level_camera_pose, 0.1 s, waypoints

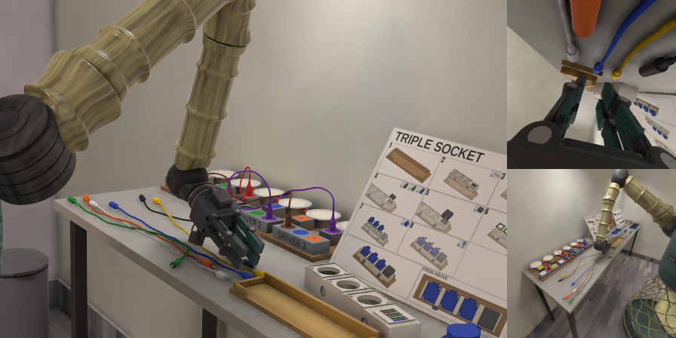R 7 527 1502, 55 40 -74, 80 0 59, 28. Camera 1422, 1 24 97, 100 -4 0
R502632626555540426580500559028

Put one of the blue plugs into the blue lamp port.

R501634625555541427580499559018
